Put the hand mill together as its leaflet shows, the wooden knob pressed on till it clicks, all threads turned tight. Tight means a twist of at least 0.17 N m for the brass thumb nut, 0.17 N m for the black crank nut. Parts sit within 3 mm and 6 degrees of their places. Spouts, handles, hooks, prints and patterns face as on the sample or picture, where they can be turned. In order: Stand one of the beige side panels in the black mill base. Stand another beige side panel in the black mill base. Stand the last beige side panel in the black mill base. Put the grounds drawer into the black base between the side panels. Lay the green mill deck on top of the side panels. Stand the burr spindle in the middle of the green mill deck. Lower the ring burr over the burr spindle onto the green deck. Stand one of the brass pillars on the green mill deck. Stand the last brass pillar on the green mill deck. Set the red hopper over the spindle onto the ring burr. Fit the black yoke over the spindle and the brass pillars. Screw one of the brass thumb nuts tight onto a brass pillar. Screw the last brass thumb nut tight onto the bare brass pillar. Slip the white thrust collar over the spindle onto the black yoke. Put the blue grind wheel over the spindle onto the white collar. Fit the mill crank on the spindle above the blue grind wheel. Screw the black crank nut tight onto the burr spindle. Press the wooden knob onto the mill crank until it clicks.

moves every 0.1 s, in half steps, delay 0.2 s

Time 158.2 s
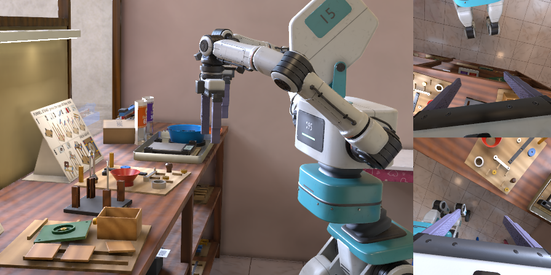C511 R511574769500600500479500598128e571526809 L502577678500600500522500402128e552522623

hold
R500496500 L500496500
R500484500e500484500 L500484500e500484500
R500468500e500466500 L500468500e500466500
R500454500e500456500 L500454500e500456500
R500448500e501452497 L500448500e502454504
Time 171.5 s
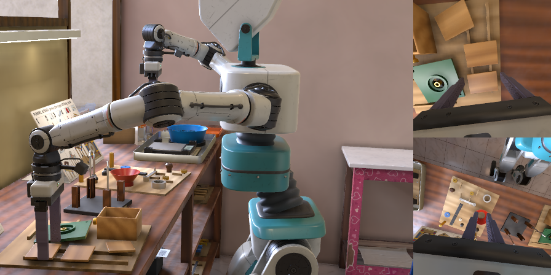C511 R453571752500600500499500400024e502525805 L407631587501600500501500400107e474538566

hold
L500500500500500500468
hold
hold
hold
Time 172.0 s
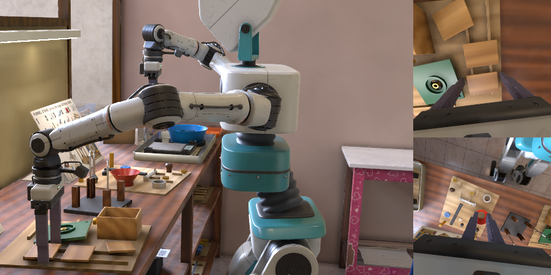C511 R453571752500600500499500400024e502525805 L407633587501600500501500400107e474539566

hold
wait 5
L500482500
L500464500501496497500
L504442505502490495500
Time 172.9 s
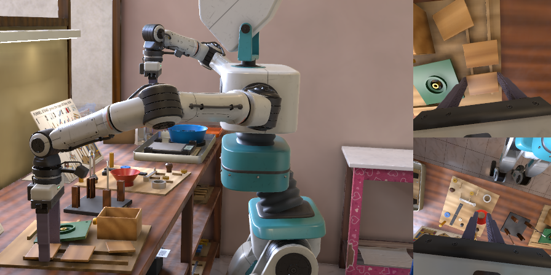C511 R453571752500600500499500400024e502525805 L407633587501600500501500400088e474539566

L508430514503486492500
L517434534506480489500
L526448556510474487500
L531456569512470486500e499478507
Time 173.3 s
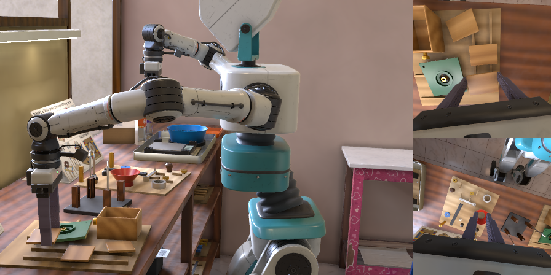C511 R453571752500600500499500400024e502525805 L408621588504600501507501400088e475534565

L535460572515468485500e499478507
L534462575515468485500e502486504
L534462577515470485500e503490501
L534460577515470485500
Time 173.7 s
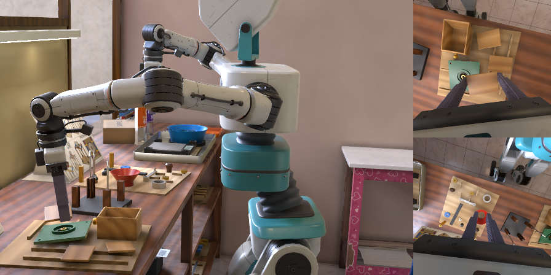C511 R453571752500600500499500400024e502524805 L414611602512599512529508405088e474529567

L534460575515468485500
L532458576516468487500
R501500497 L532460576516468487500
R498498486496500500500 L530460576515468485500
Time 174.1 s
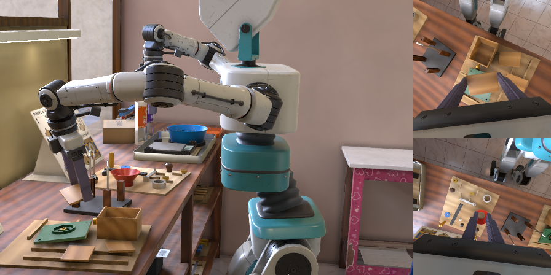C511 R453571752500600500499500400024e502524805 L422602619518595526552513416088e475527567

R496496469491500499500 L529460575515468485500e507486497
R492492445483500501500 L529458575516468487500e509482496
R491490421477500501500 L531458574516468487500
R488488403470500500500 L531458574515468485500
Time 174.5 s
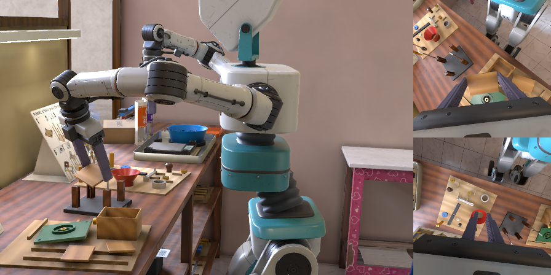C511 R453571749500600497499497400024e501524804 L428593635520589541572515433088e477525566

R485484391467500499500 L529458575517470484500
R485482387465500499500e473492481 L527458575516470487500
R486482384464500502500e475494482 L529458575516468487500
R485482387464500502500e473500481 L529458575515468485500
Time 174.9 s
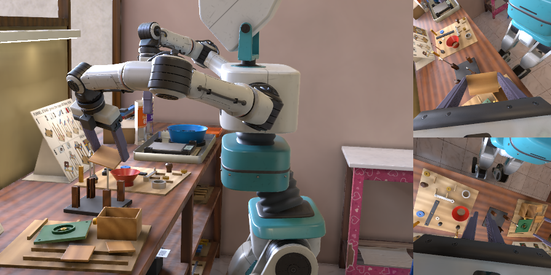C511 R450568728501597476499476403024e495523801 L435584652517581555588513454088e479523564

R486482389463500500500 L526458573515468485500e508478503
R485482396466500501500 L525462570516470487500e508476503
R488486410470502502500 L525466565514472488500
R491496432477502501500 L519490551513476490500
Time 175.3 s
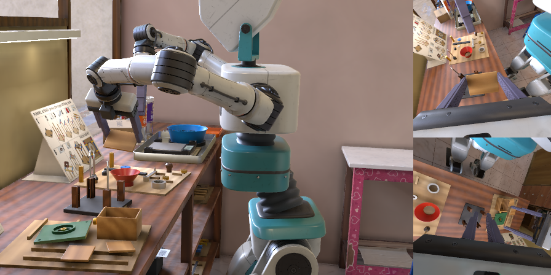C511 R447564704501588452499452412024e489522796 L441575668511573567597507478088e481519564

R494508455483500501500 L512516534510480494500
R497526471489500500500 L504530516507488497500
R499542477494500500500 L500530504504494498500
R500546474 L498518501
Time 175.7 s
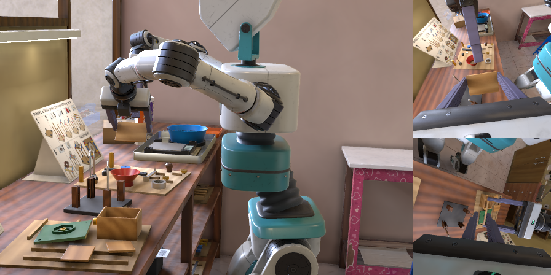C511 R445563688500578438499438422024e484524793 L445572680502566575600501497088e482516565

R498540470
R500532474 L502502499500500500500
R500526480
R500514489 L500500500
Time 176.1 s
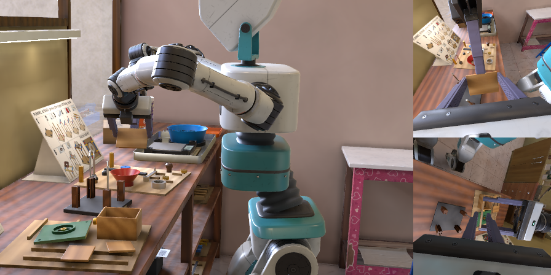C511 R445572682500576435499435424024e481527792 L445577680501565576600500499088e481518565

R500504496
hold
R500500500500500500476
hold
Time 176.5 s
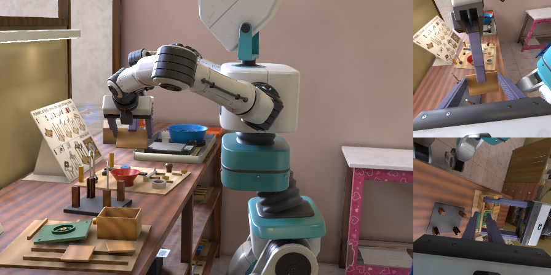C511 R445576679500576435499435424024e479528790 L445577680501564576600500499088e481518565

hold
hold
hold
hold
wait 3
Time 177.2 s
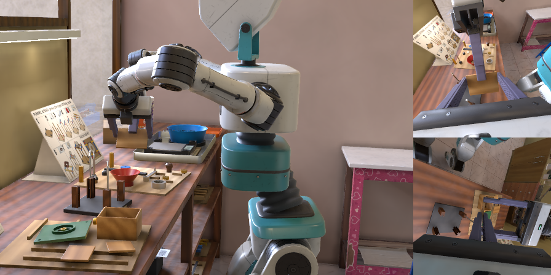C511 R445576679500576435499435424004e479528790 L445577680501564576600500499088e481518565

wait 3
L500500500500498500528
hold
R500500500
hold
hold
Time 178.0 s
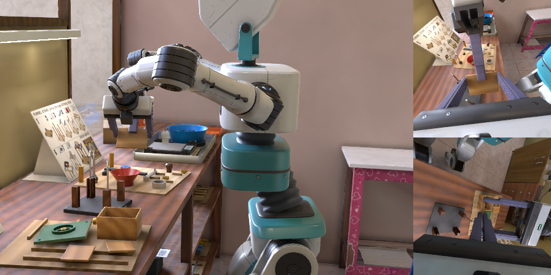C511 R445576679500576435500435424004e479528790 L445577680501564577600499500097e481518564

hold
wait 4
L500496496
L500492489
R496496500503500501500 L499484481
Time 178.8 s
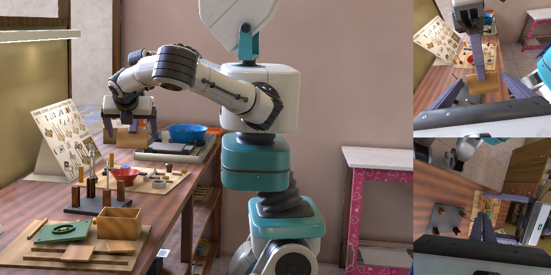C511 R445576679500576435499435424004e479528790 L445577680500564577600500500116e481518564

R486490497506502500500 L498480475
R474480494514504498500 L499486472496500502466
R459470491523508497500 L500500470492500501500
R447460487527510497500 L501518456484496498500
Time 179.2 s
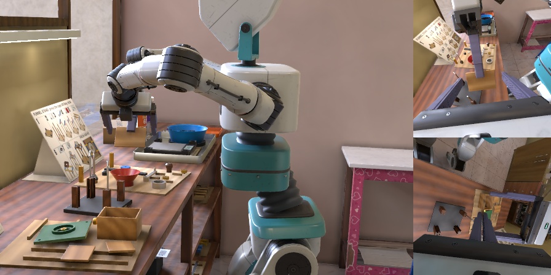C511 R443575679500579438498438421004e478527789 L445573676500564576600500500116e484518562

R438454487532512498500 L501530435477492497500e528478490
R436452488534512499500 L499536416469492498500e532474489
R436450488534512499500 L501540404464492498500e529488486
R438460487532512498500 L501542400462490498500e524502484
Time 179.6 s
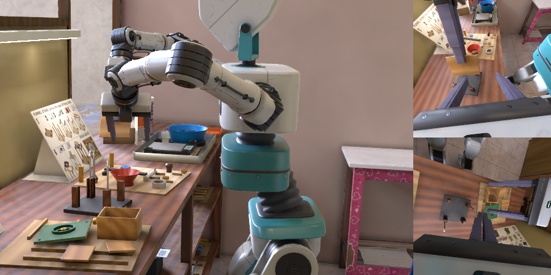C511 R431566677498590457491457410004e471516773 L445577664498574567600499504082e489515559

R443482489532512498500 L501544398462490497500e518512481
R454510493528510499500 L501542398462490497500e513518484
R468540496522508500500 L501542398462490497500e510516487
R480564500515506500500 L501542400462490497500e508516488
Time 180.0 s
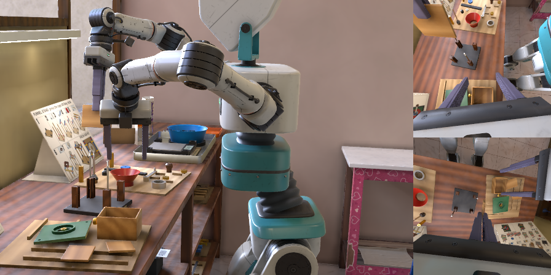C511 R419559674498598480482480404004e466507748 L446587642496590544599499511082e495515555

R490574502511504500500 L501540398462490497500e505516491
R498576501508502499500 L502546402462492497500e498520494
R501576502506502500500 L502558410464492498500e492522497
R499576503506502498500 L503566429469492498500e485524500
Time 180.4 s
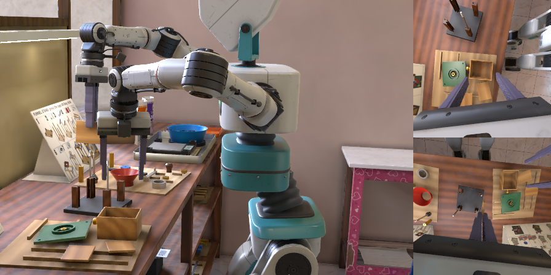C511 R415573674498600491478491403004e464511739 L446596620496598517598501519082e497520552

R499576503506502498500 L503572451475494497500e476526506
R501574502506502500500 L500576470480496498500e468526511
R503574501506502500500 L500578485484496498500e464534513
R501564502506502498500 L501568493488496498500e470534511
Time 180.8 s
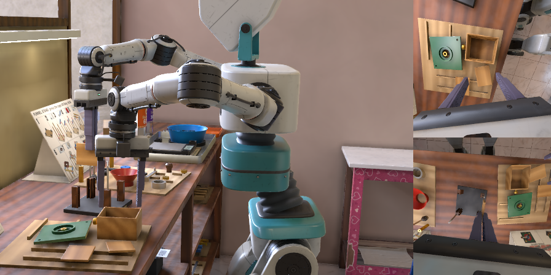C511 R415590674500600496476496403004e461517737 L446611606498600496597503523082e494525551

R500546500504502498500 L501552497
R498524501 L500530500497500499500
R500510500
hold
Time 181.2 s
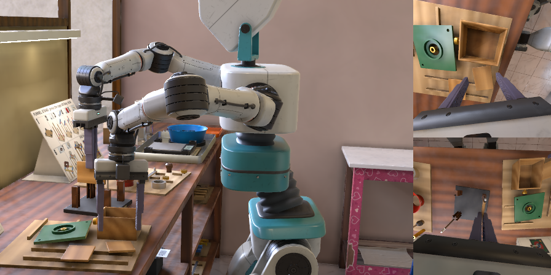C511 R415602675501600500475500403004e459523735 L446624604499599488597504525082e488532554

hold
L500500500
R500500500
R500504500
R500508500
R500510500
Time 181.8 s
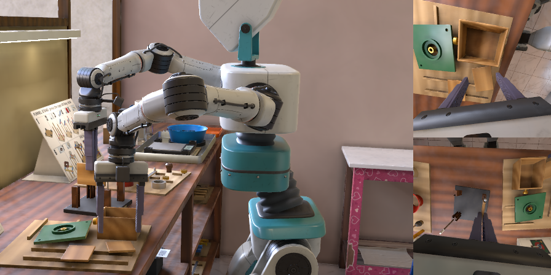C511 R415603675500600500475500403004e459524735 L446625604499599488597504525082e487532554

R500510500
R500510500
R500508500
R500508500
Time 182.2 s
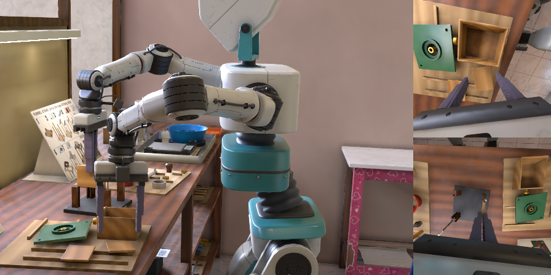C511 R415604675500600500475500403004e458524735 L446625604499599488597504525082e487532554

R500506500
hold
hold
R500514500 L500512500501500502500
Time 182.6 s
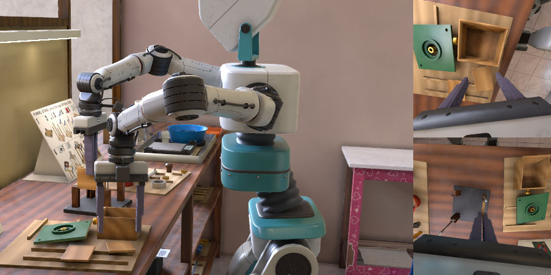C511 R415606675500600500475500403004e458525735 L446625604499599488597504525082e487532554

R500528500 L501522497
R500542500 L501530497503500501500
R500546500501500502500 L499532498
R502544499 L499530498
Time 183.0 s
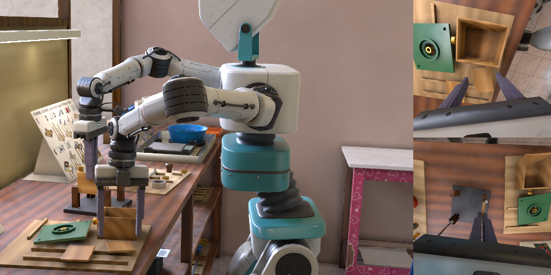C511 R415611675500600500475500403004e458527735 L447628604499599488597504525082e487533554

R500536500 L498522501500500500468
R500526500
R500516500500500500518 L500502500
R500508500
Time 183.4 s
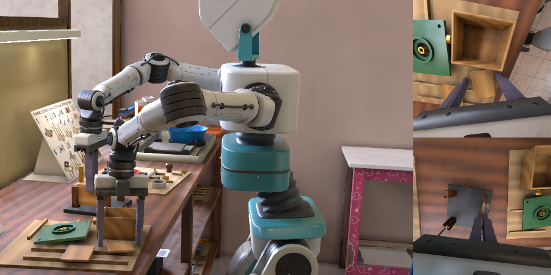C511 R415620675500600500475500403004e457531734 L446633604499599489597504525082e486536554

hold
hold
hold
hold
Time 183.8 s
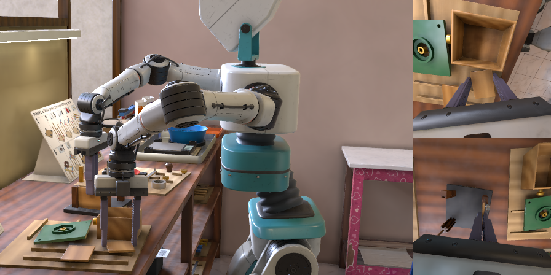C511 R415621675500600500475500403008e457533734 L446633604499599489597504525063e486536554

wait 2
L500484500501502502500
L498466501499504503500
L498442501500510504500
L498422501500516506500e528468488
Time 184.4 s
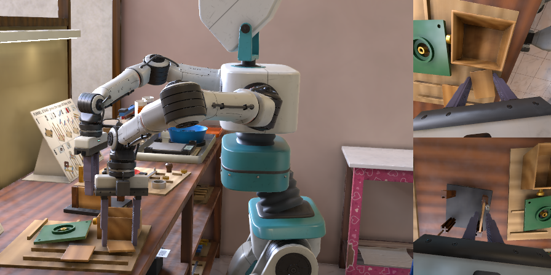C511 R415621675500600500475500403022e457533734 L446632604498599489597505525063e487536554

L497410508501522508500
L497412519502528510500
L498430531507530512500
L498448542509532511500
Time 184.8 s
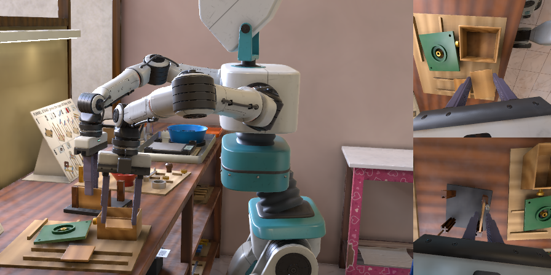C511 R415621675500600500475500403022e456533734 L446616605492599491599510513063e493530551

L499462548511532511500
L500472552514532512500
L500476552514532512500
L498474553514532512500
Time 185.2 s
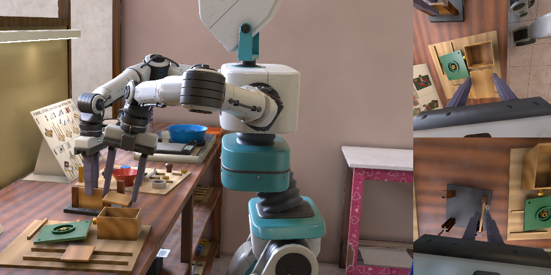C511 R415621675500600500475500403022e457533734 L445604613481598500598518490063e496528550

L499474555514532512500e504494500
L501474554514532512500
L503474553514534512500
R500498500 L503474553513532510500
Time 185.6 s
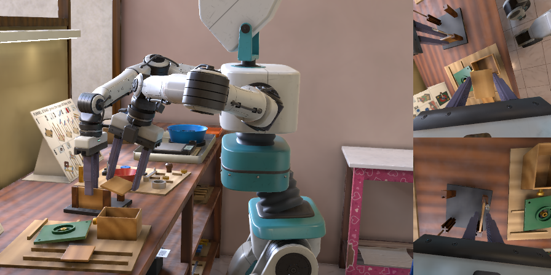C511 R415621675500600500475500403022e457533734 L445598625474596515591529469063e498527549

R500484500 L503474553513532510500
R500466500500500500503 L503474553514532512500
R502440499496498500500e507464512 L503472553514532512500
R504418498490496502500 L503472553514532512500
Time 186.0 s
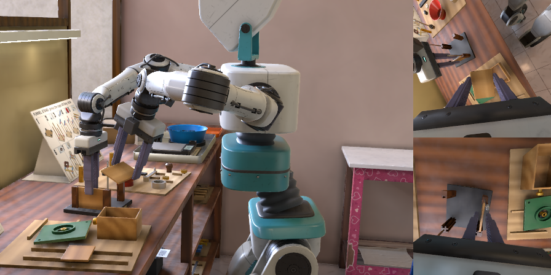C511 R415620675500600500475500403022e457532734 L446592636472591530578540451063e498528549

R516410506482494503500 L504474555514532512500
R532412515475492502500 L505472552514532512500e490496508
R544416523468490502500 L505472552512532512500
R549418525467488503500 L505472552512532512500
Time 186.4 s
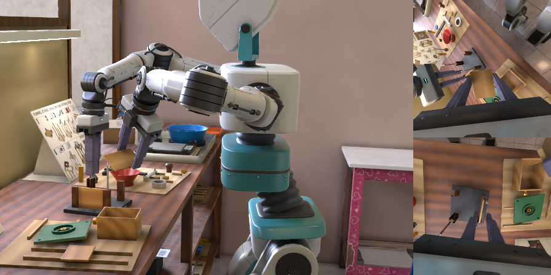C511 R417604675498600492478492403025e459523742 L446586648474585546560552439063e496528549

R551420524465488504500 L507472553513532510500
R551420524464488502500 L506472552513532510500
R552420526466488501500 L506472552514532512500
R552420526467488503500 L506472552514534512500
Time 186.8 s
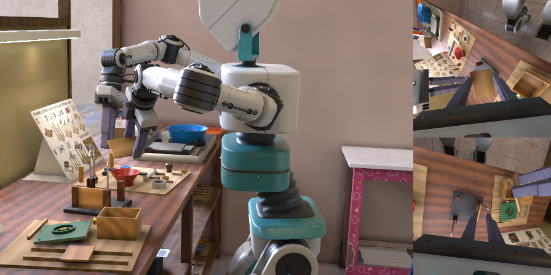C511 R426588679496596471485471405025e467518767 L448581658478579557542561432063e493528552

R546428522470488502500 L506474550514532512500
R538440519475490502500 L505480548513532510500
R527466513481492501500 L507502536512528508500e475518517
R516492506487494499500 L506524526511524506500e482524510
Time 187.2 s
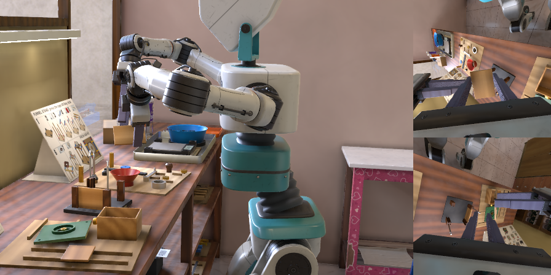C511 R438568685497584445495445416025e478521786 L449574671489570570516571431063e487530555

R508520494 L504532514508516503500
R504538483495498498500e496510500 L502528504503508501500
R500544474e488508492 L502516499
R500542470500500500500 L502506499
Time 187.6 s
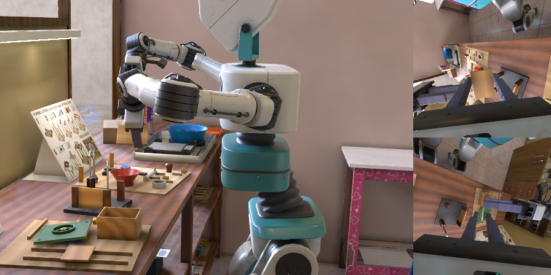C511 R442565687499578437499437422025e483525792 L450577677499564577501577436063e482535558

R499534472 L499502498500500500500
R500526478
R500514489
R498504496
